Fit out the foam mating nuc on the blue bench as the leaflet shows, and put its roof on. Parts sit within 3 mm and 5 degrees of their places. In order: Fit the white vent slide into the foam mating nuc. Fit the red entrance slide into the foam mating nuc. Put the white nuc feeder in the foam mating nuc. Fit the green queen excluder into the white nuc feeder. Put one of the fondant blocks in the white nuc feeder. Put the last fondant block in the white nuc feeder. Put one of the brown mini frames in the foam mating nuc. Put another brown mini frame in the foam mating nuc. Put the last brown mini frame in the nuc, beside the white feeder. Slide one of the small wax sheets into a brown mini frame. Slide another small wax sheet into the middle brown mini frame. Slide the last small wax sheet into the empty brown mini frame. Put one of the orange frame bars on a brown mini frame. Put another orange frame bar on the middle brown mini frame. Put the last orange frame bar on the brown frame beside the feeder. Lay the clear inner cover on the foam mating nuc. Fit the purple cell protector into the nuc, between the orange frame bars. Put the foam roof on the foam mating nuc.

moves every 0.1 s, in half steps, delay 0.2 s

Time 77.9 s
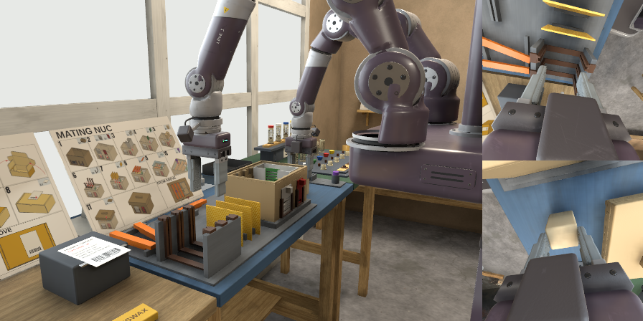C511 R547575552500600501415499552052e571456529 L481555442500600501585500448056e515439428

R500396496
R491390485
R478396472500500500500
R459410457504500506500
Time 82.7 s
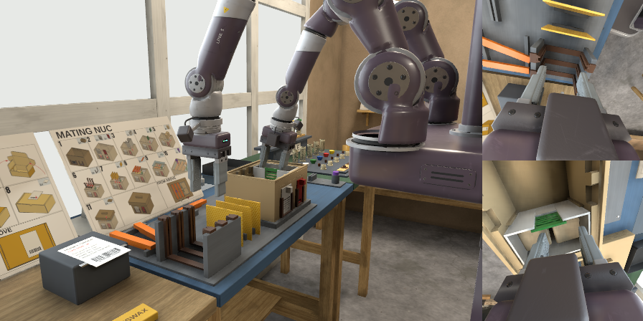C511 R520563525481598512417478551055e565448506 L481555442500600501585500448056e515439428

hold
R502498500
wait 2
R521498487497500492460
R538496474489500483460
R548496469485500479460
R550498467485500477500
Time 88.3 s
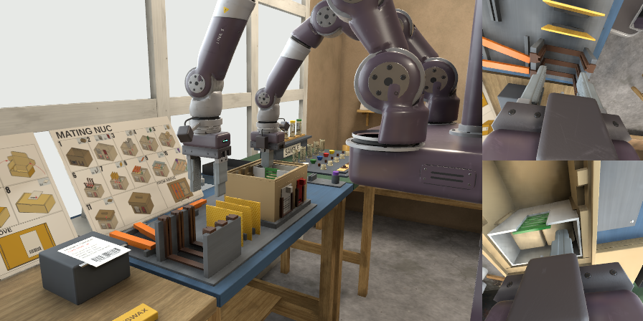C511 R517567528500600501415499552000e558455511 L481555442500600501585500448056e515439428

R502494500
R502494500
R502490500
R504476496
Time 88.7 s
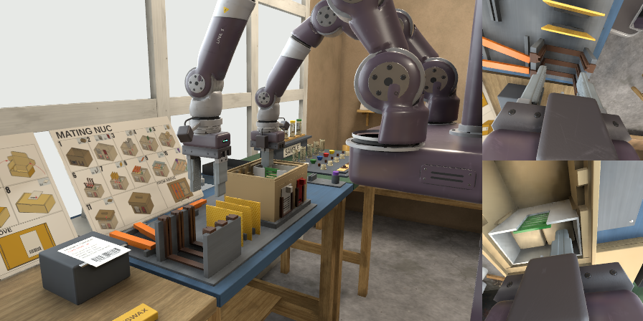C511 R517566528500600501415499552000e559455511 L481555442500600501585500448056e515439428

R511462493
R523458483
R532460476
R530468478
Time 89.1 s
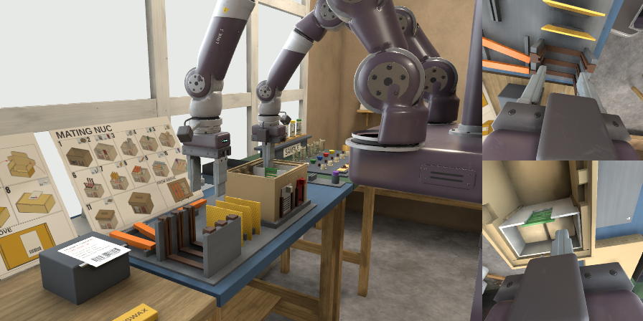C511 R519561527499600501415499552000e561451510 L481555442500600501585500448056e515439428

R521480483
R511492491
hold
hold
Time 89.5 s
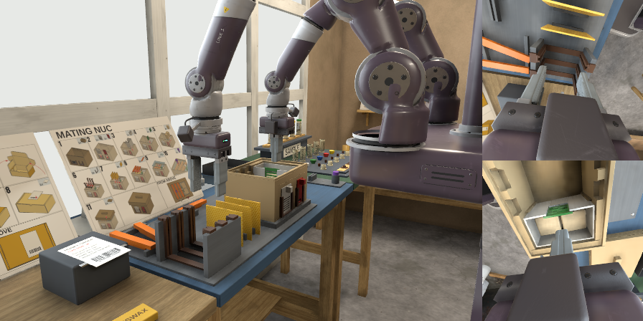C511 R524555523499600501415499552000e566444507 L481555442500600501585500448056e515439428

hold
R506492500500502500500 L504520500498500500500
R512488503500504500500 L506544502
R527492512500510500500 L506552502
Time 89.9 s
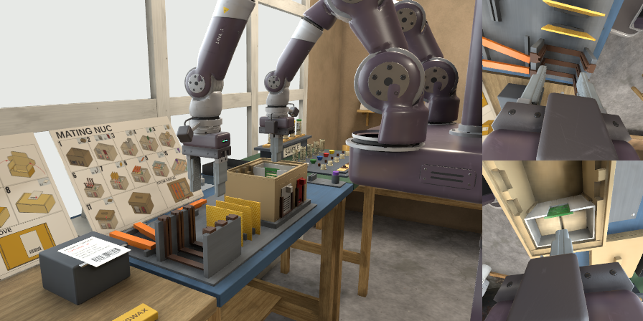C511 R524555523500600501415499553000e566444506 L481555442500600500585500448056e515439428

R545496521500518500540 L504546500500500502506
R564498530500524500540 L504538500
R578498535500530500540 L504530500
R586498536500532500530 L504518498
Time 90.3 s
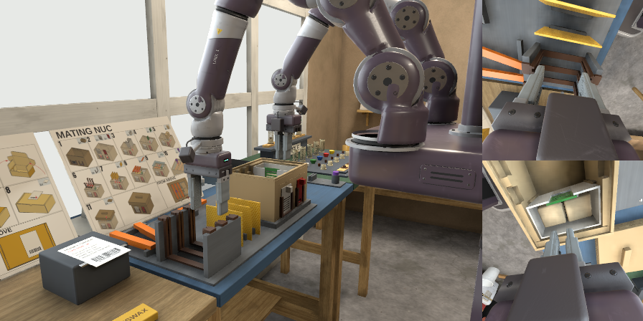C511 R533554528499600501422499563041e571441509 L481567443500600500585500448062e509447431

R586496538500532500500 L502504498500500500524
R584498538500532498500 L500496500
R580498535500532498500 L500494500
R568498529500526498500
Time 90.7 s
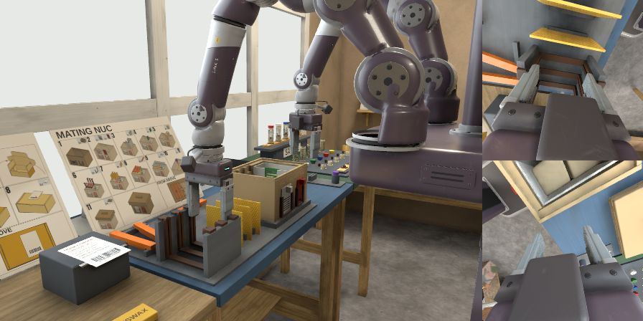C511 R548553535499600500437499578071e579438512 L481570442500600500585500448078e508449432

R551498523500520498500
R529498512500512498500
hold
hold
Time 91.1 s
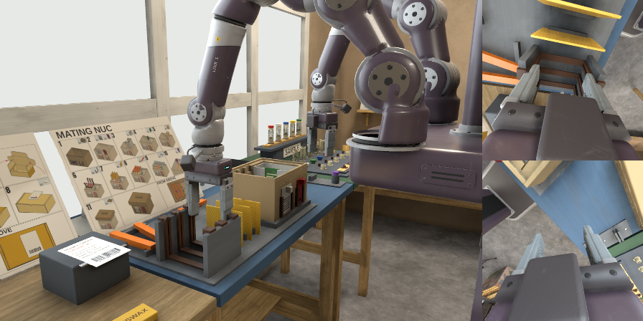C511 R561553541499600500452500588071e586436516 L481569442500600500585500448078e508449432

hold
hold
hold
hold
hold
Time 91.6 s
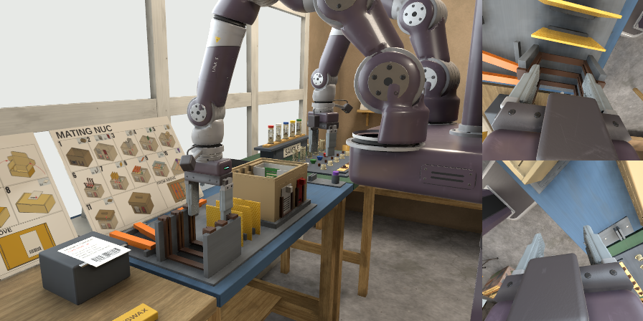C511 R562553541500600500453500588071e587436517 L481569442500600500585500448078e508449432

L502498498
hold
hold
L502498500
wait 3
L502494498
L502474498
L502452500
L502440500
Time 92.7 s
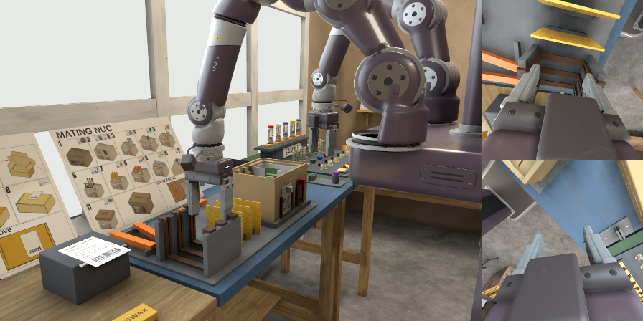C511 R562553541500600500453500588071e587436517 L482568442500600499585500448078e508449432

L502434500
L502430500
L502432500
L504436506
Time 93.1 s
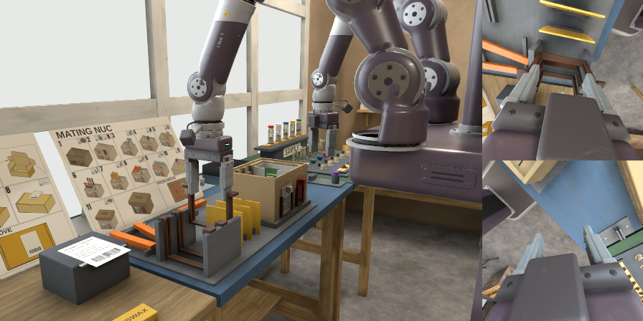C511 R562553541500600500453500588071e587436517 L482553442499600500585500448078e517438428

L511442517
L523458544
L537472571
L546478587
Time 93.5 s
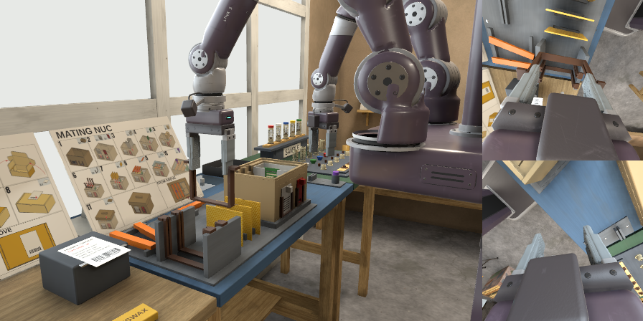C511 R562553541500600500453500588071e587436517 L483542445499600499585500448078e523432427

L550478593
L554478596
L554478598
L552480598
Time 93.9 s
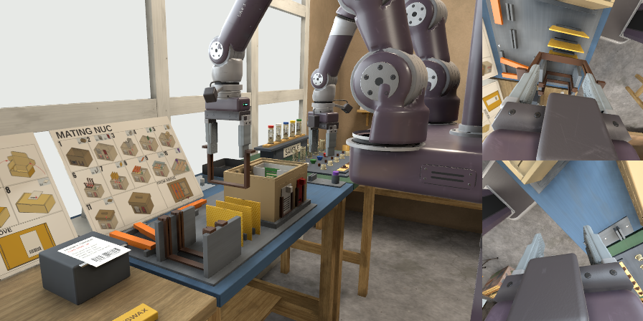C511 R562553541500600500453500588071e587436517 L494537467499600498585500448078e531430436

L552482596
L548482589504502498500
L543490575
L529512550502500498500
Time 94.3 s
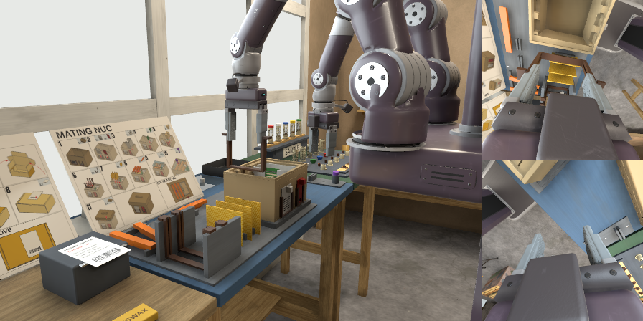C511 R562553541500600500453500588071e587436517 L504533487499600499585500448078e536432445

L514530525
L505526508
R500498498
hold
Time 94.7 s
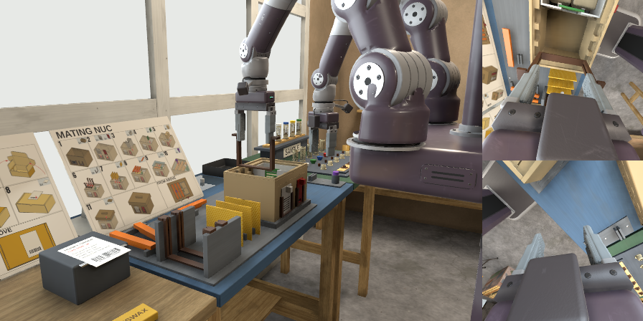C511 R562553542500600500453500588071e587436517 L508537495500600499585500448078e536435451

hold
hold
hold
L498500498
hold
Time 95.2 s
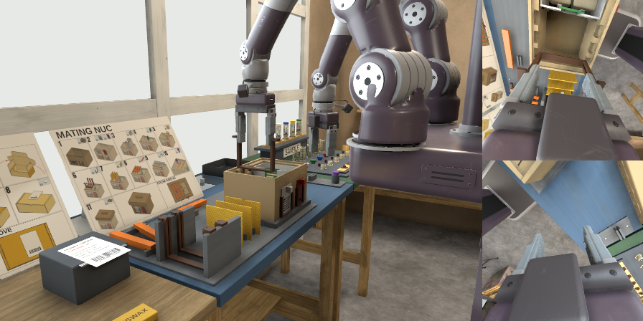C511 R562553541500600500453500588071e587436517 L508537495500600500585500448078e536435450

L500498496
hold
hold
hold
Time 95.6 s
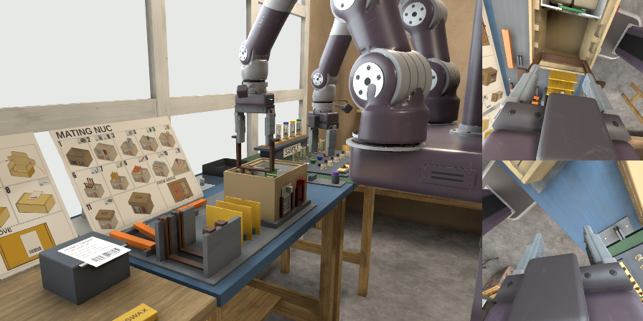C511 R562553542500600500453500588071e587436517 L507537495500600500585500448078e536435450

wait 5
L500524498
L500554496
L500572496500498502500
L500578498
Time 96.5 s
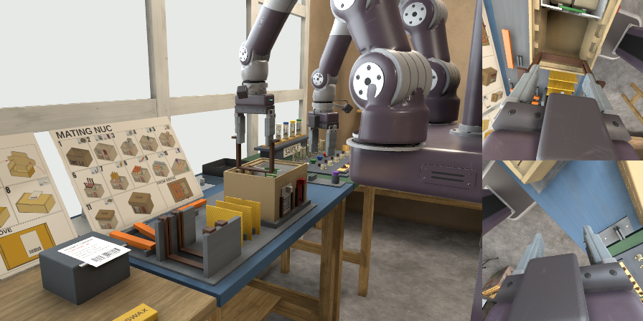C511 R562553541500600500453500588071e587436517 L507539495500600500585500448078e535436451

L502564498
L502542496
L502520496
hold
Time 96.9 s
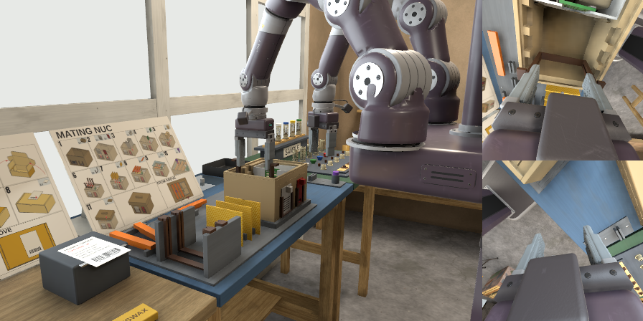C511 R562553542500600500453500588071e587436517 L507556495499600499586500448078e531445458

hold
L500498498
hold
hold
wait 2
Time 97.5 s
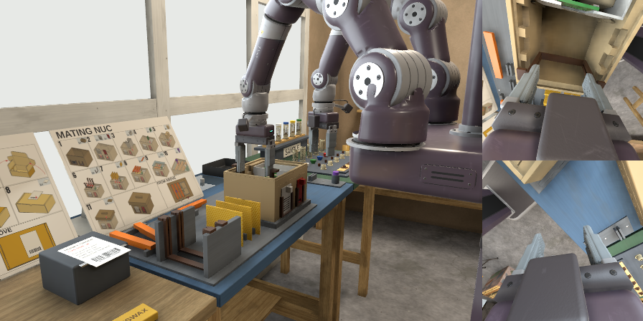C511 R562553542500600500453500588071e587436517 L507557494499600500586501448078e531446458

hold
L502508498
L502520498500502500500
L500520498
L500516498
L502516498
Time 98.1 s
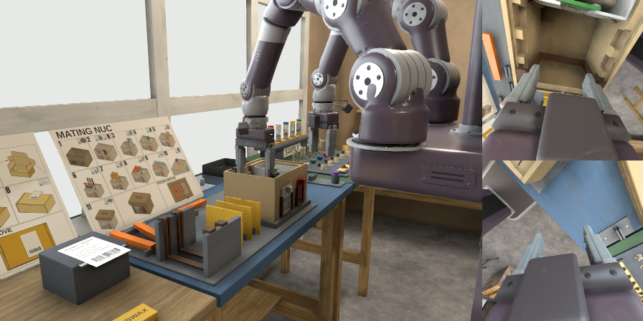C511 R562553542500600500453500588071e587436517 L507561494499600500585500447078e530448460

L502520496
L502518496
L500512498
hold
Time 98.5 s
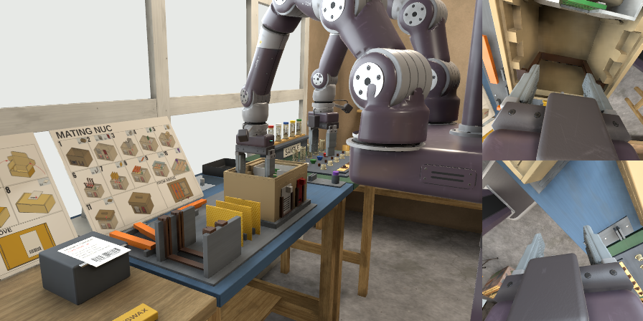C511 R562553541500600500453500588071e587436517 L508565494499600499585500447078e529450461

hold
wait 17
L500500498500500500490
L500500498500500500490
L502498498500500500494
